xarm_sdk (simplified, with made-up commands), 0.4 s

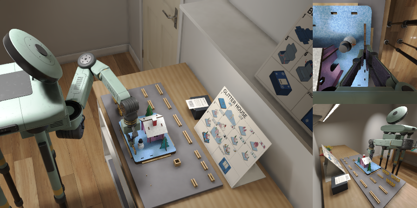R 503 -44 74, 1 0 -100, -100 1 -1, 3. Base. Camera 173 -1180 1405, 28 69 -67, 93 -36 2
arm.set_servo_cartesian([503.5, -44.1, 74.5, -179.5, 0.2, -90.5])
arm.set_gripper_position(23)
base.move(0.0, 0.0, 0.0)

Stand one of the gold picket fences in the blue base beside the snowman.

arm.set_servo_cartesian([503.0, -44.1, 70.9, -179.6, 0.1, -90.5])
arm.set_gripper_position(2)
